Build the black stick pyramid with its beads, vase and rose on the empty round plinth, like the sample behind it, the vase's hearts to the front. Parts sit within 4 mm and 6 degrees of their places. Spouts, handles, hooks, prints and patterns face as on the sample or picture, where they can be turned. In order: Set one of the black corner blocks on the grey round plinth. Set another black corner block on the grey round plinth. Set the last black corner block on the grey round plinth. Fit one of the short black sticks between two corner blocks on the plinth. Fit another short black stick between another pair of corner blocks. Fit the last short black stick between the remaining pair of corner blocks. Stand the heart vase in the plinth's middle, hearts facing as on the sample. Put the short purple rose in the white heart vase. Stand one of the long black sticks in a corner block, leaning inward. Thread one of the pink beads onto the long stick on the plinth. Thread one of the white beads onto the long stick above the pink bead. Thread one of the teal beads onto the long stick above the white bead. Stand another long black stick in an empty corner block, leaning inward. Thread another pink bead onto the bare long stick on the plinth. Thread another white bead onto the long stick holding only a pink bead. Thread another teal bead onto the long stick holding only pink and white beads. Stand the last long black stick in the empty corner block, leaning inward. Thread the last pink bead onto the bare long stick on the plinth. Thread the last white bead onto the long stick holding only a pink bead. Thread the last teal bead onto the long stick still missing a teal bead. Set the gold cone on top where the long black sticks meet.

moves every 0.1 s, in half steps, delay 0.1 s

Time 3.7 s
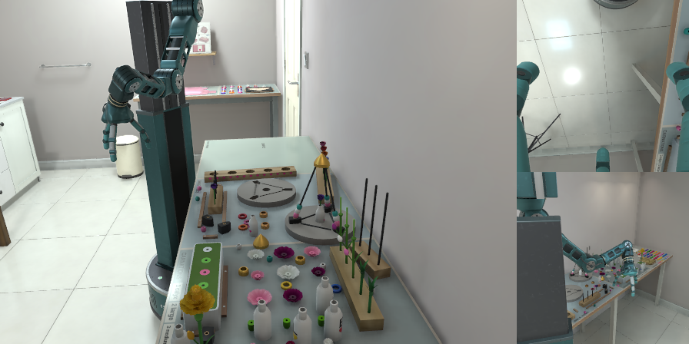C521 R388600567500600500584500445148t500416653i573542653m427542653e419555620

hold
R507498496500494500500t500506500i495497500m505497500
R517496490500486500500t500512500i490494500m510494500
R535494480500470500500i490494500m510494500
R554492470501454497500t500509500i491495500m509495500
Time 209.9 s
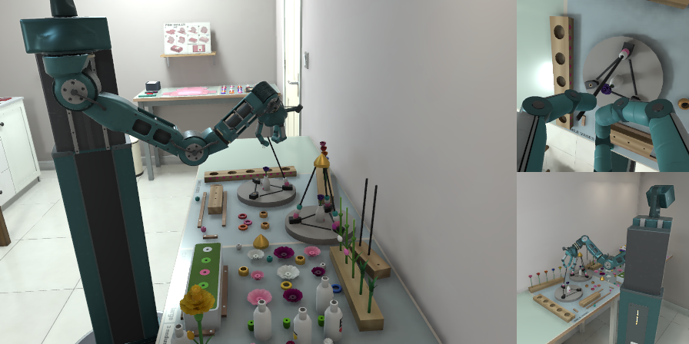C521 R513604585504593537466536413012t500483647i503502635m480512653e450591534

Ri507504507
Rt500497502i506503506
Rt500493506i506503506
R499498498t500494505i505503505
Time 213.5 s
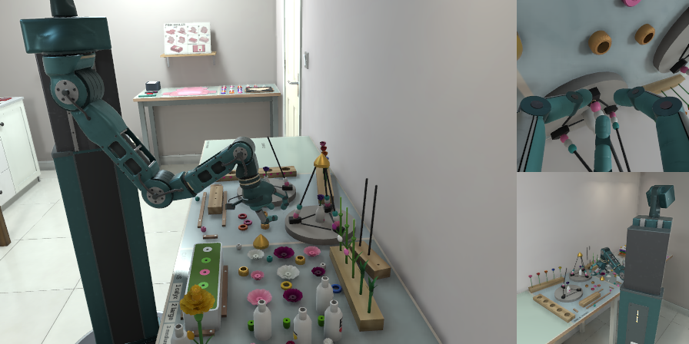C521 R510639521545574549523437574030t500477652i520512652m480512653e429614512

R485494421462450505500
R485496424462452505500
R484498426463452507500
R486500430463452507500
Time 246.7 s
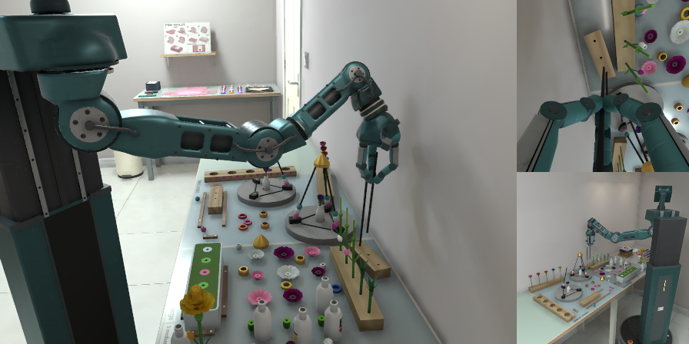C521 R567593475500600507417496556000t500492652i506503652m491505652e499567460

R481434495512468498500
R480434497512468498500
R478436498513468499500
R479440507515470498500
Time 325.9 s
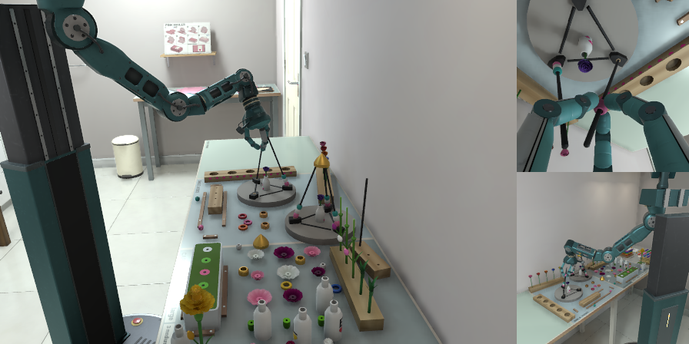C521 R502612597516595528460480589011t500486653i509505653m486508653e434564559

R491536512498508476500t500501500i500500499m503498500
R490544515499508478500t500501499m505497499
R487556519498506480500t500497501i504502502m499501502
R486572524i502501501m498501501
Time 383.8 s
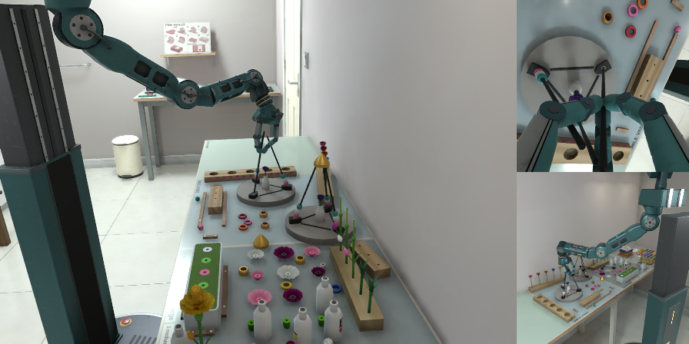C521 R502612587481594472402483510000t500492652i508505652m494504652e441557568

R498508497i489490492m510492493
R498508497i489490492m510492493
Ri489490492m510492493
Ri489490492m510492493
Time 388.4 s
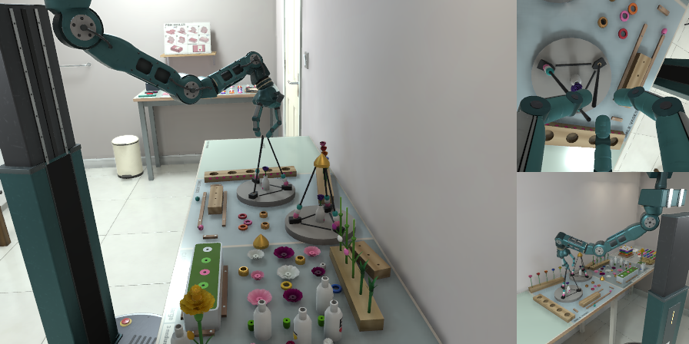C521 R503595589481594473402483510029t500477652i520512652m480511652e443553569

R450548423518512499500
R448560424518510499500
R446564429517510497500
R446562432519510496500
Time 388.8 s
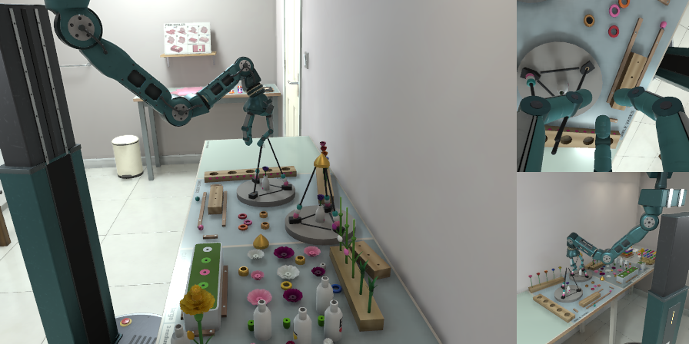C521 R493602575481597487403483515029t500477652i520512652m480511652e434570556

R446560432519510496500
R443558431517512497500
R442558429517512497500
R440558430516510496500
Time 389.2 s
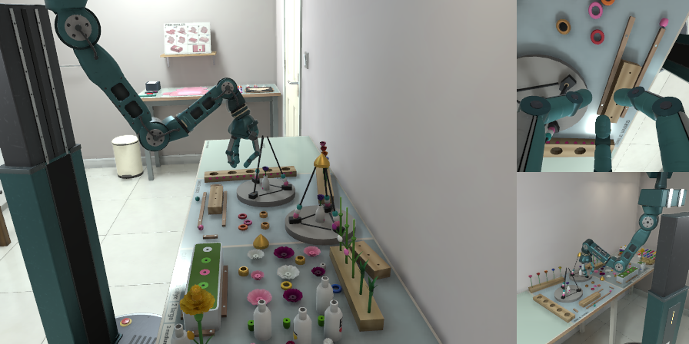C521 R481615560484599502404484521029t500477652i520512652m480511652e418583542

R439556433516510496500
R438556434516512496500
R437554432515514494500
R436554435513514495500
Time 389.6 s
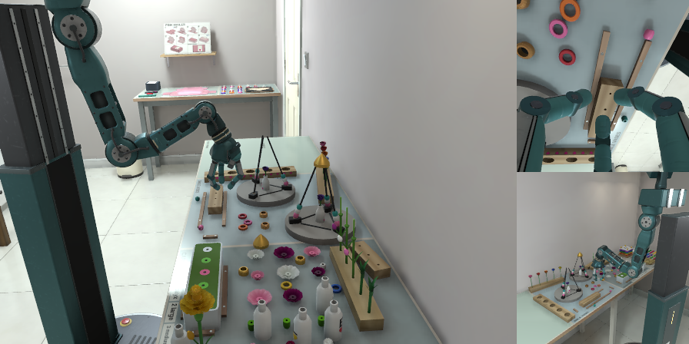C521 R468628546488598516405484527029t500477652i520512652m480511652e397590531

R436554439513514495500
R442554445510514494500
R459546463509512495500
R478534480505506497500
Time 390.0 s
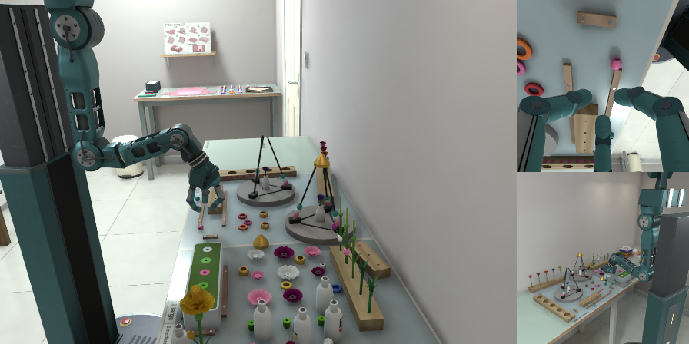C521 R455639533495596527408485536029t500477652i520512652m480511652e377591530

R491518491502502499500
hold
hold
hold
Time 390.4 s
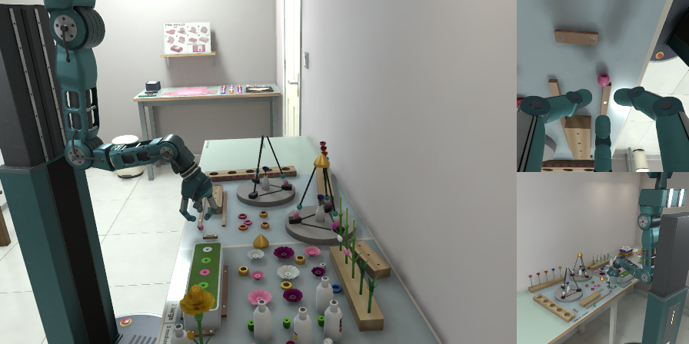C521 R452644530497595530409485538029t500477652i520512652m480511652e372590531

R501512502
R500526504
R500534504
R502534503
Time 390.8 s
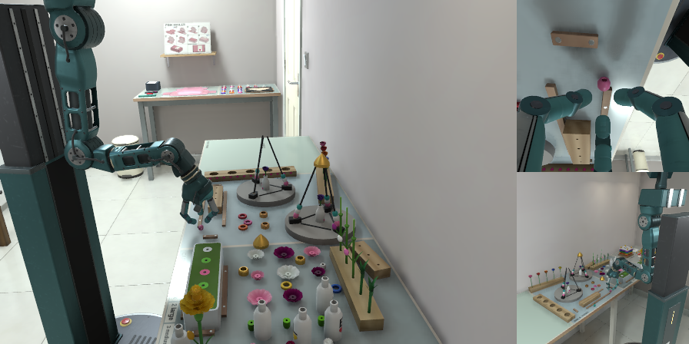C521 R452648531497595530409485538029t500477652i520512652m480511652e372590531

R504526503
R504516500
R507506501
R510502501
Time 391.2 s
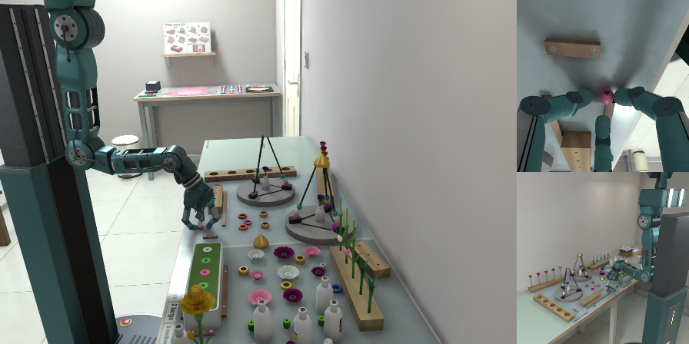C521 R453653531497595530409485538029t500477652i520512652m480511652e373590531

R512500500
R512500500
R510500501
R509500500
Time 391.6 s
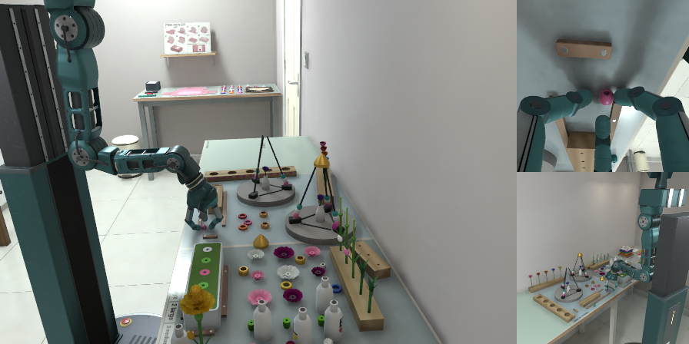C521 R455653531497595530409485538029t500477652i520512652m480511652e375591530

R509500500
R507500501t500500501
hold
hold
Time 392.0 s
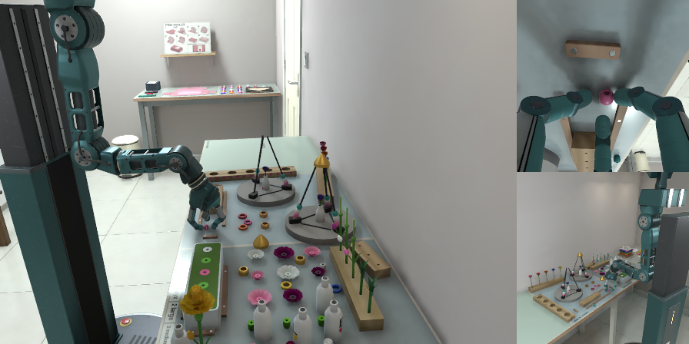C521 R457653531497596529409485538029t500478652i520512652m480511652e377591530

hold
Rt500499500
hold
R497498499497500499500t500499500
R497496499493500499500
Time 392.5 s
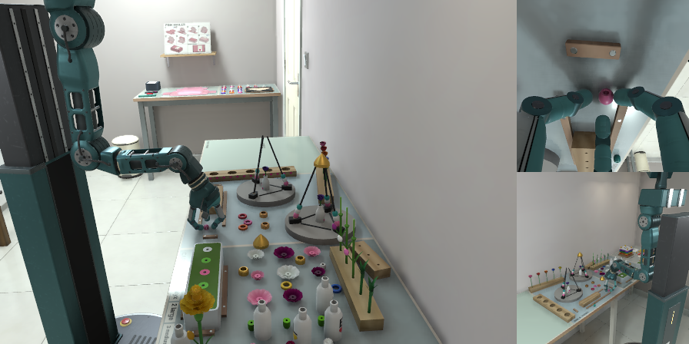C521 R457653531497596529409485538029t500477652i520512652m480511652e377591530

R497496499490500499500
R498498501490500499500
R500500500490502499500
R502500499490500499500
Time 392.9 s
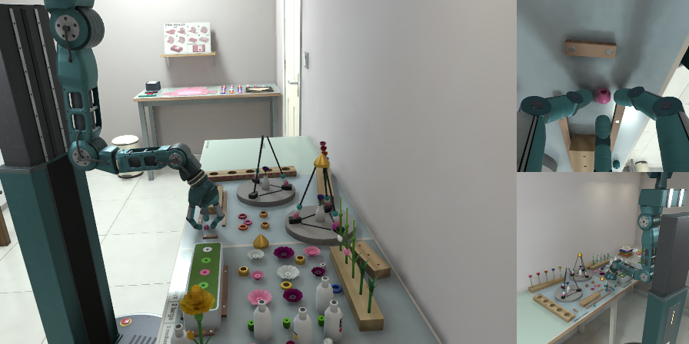C521 R456652531498597522409489539029t500477652i520512652m480511652e375591530

R500498500490500499500
R500498500488500500500
R500500500488500500500
R500500500490500499500
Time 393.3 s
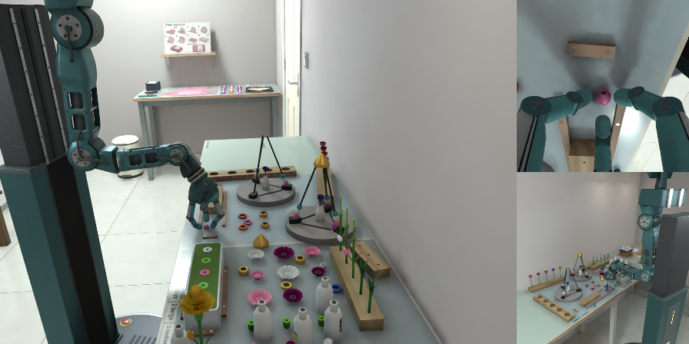C521 R456652531499599514409493540029t500477652i520512652m480511652e375591529

R500500500490500499500
R500500500487500498500
R500500500487500498500
R497500499490500499500
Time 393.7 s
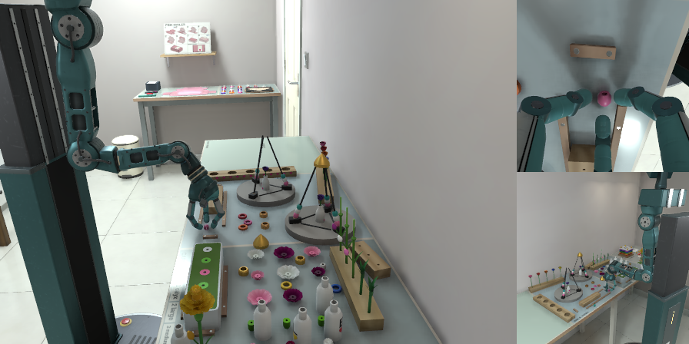C521 R456652530500600506409498541029t500477652i520512652m480511652e375591528

R497500499490500499500
R500500500488500500500
R500500500488502500500
R502498499490502499500
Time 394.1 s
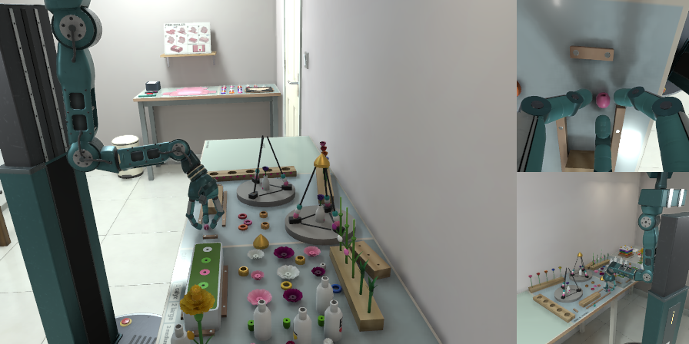C521 R456652530501600497409502541029t500477652i520512652m480511652e375591527

R500498500490500499500
R500500500488500500500
R500500500488500500500
R500500500490500499500
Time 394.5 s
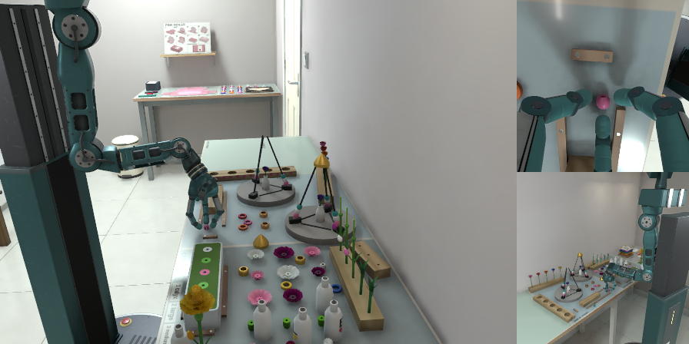C521 R456652530501599489409506541029t500477652i520512652m480511652e375591527

R500500500490500499500
R500498500488500500500
R500498500488500500500
R500500500488500500500
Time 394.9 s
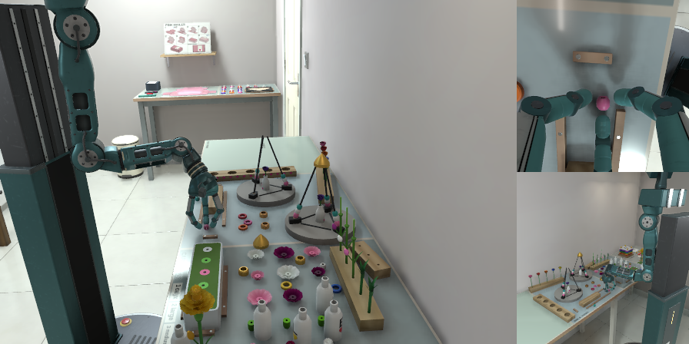C521 R456651530502598481409510540029t500477653i520512652m480511652e376591526

R500500500490500499500
R500500500490500499500
R500500500490500499500
R500500500488500500500
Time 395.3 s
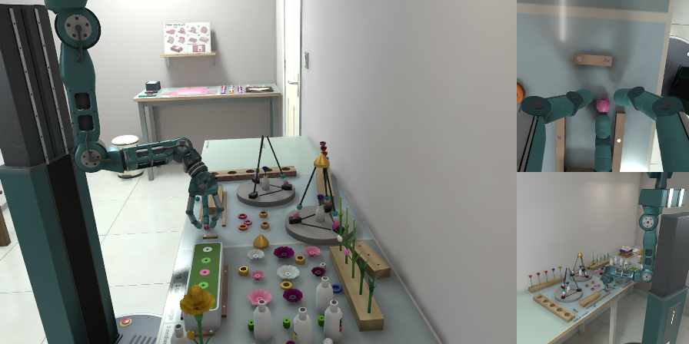C521 R456651529503596473409514540029t500477652i520512652m480511652e378591526

R500500500490500499500
R500500500492500498500
hold
R500500500498500501500
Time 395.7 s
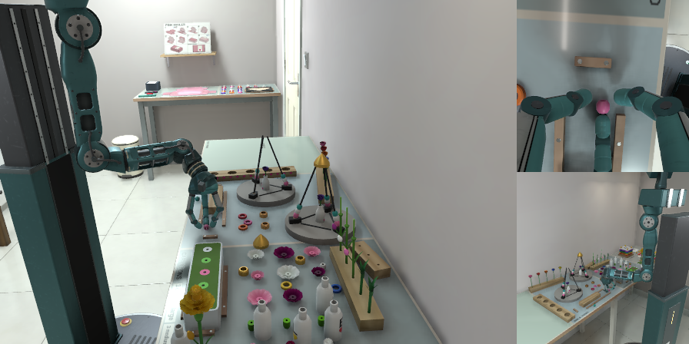C521 R456651529504594466409518538029t500477652i520512652m480511652e379591526

hold
hold
R500500496
R500498491
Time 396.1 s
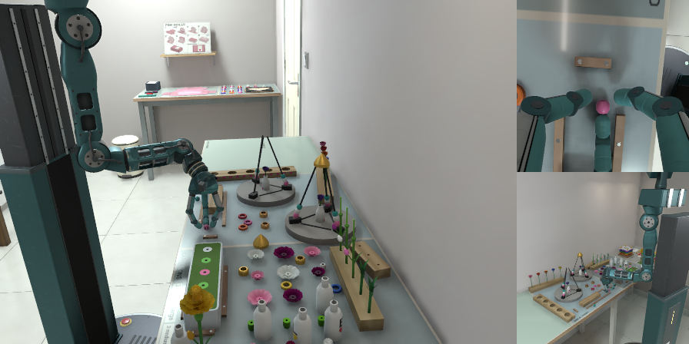C521 R456651529503594466409517538029t500477652i520512652m480511652e379591526

R501496490
R501492490
R501492490
R500492491
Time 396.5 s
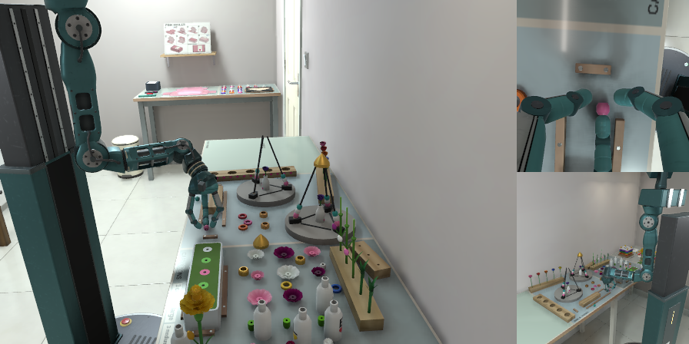C521 R456650527503594466409517538029t500477652i520512652m480511652e379591526

R500492491
R501494490
R500496488
R500494488
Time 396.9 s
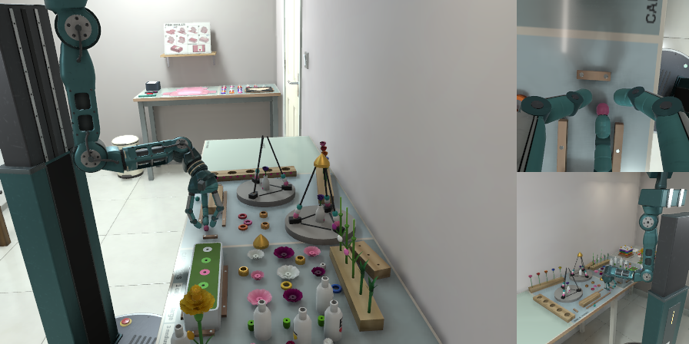C521 R456649525503594466409517538029t500477653i520512652m480511652e378591526

R501494490
R501494490
R501492493
R501490497
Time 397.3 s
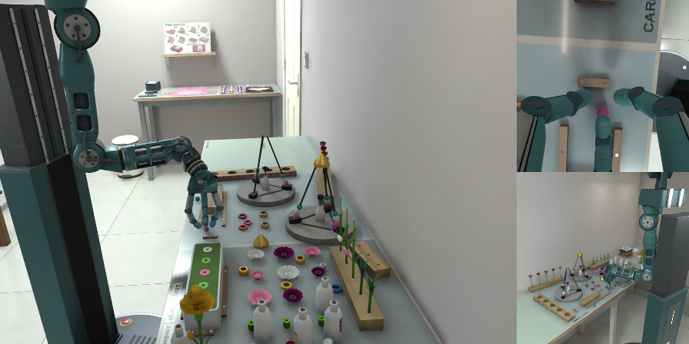C521 R456648522503594466409517538029t500477652i520512652m480511652e377591526

R502494499
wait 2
R500500500
R500498500
R500492500503504498500
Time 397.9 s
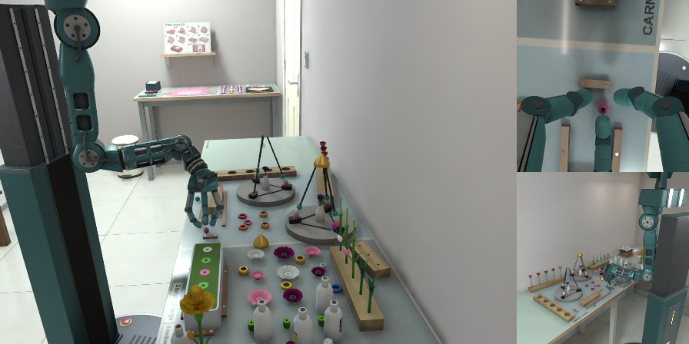C521 R457647522503594466409517538029t500477652i520512652m480511652e377591526

R498482501509508500500
R497468502516514500500
R497454504520520498500
R497446504524524498500
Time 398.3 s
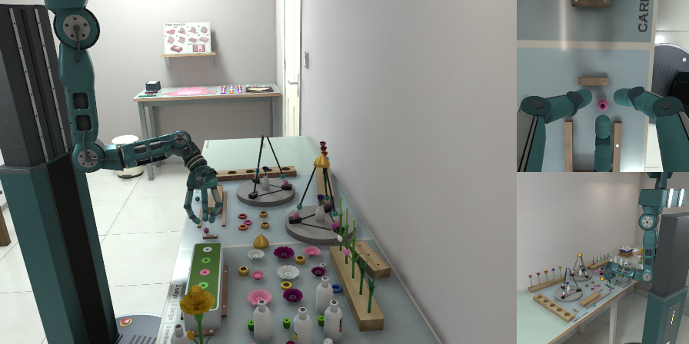C521 R456643523502596472412515545029t500477653i520512652m480511652e377591526

R497444502525526500500
R495444503525524500500
R495450503522522499500
R498470501518516499500
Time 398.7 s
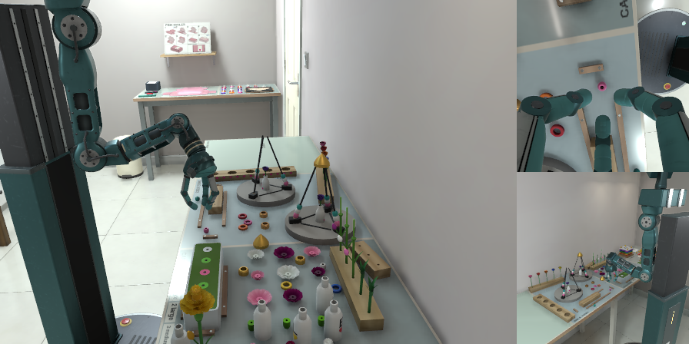C521 R455631524500600491422506562029t500477653i520512652m480511652e379591528

R500492500512510500500
R500500500504506500500
hold
hold
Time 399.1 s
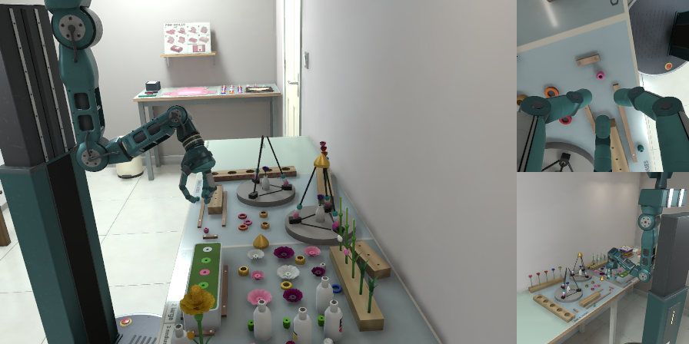C521 R455627524500600500428500569029t500477653i520512652m480511652e380591528

R498514501500496500500
R499530498500492500500
R499548498500488500500
R501562497500484500500
